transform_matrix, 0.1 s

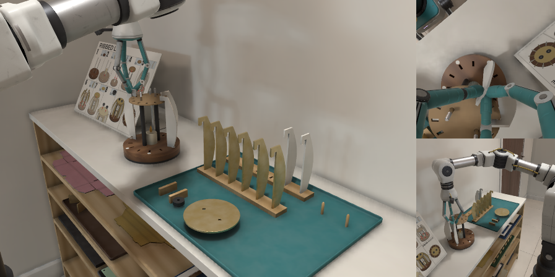R 491 211 192, -2 -1 -100, 89 45 -2, 0, tips 0 -9 199, 5 3 199, -4 3 199. Base. Camera 59 -778 478, 54 75 -39, 81 -58 -1
matrix: -0.451 0.892 -0.016 0.491 0.892 0.451 -0.007 0.211 0.001 -0.018 -1.000 0.192; gripper: 0.000; thumb: 0.000 -0.009 0.199; index: 0.005 0.003 0.199; middle: -0.004 0.003 0.199
base: 0.000 0.000 0.000

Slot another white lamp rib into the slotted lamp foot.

matrix: -0.452 0.892 -0.017 0.491 0.892 0.452 -0.008 0.210 0.001 -0.018 -1.000 0.193; gripper: 0.004; thumb: 0.000 0.003 0.194; index: -0.009 -0.006 0.192; middle: 0.009 -0.006 0.192
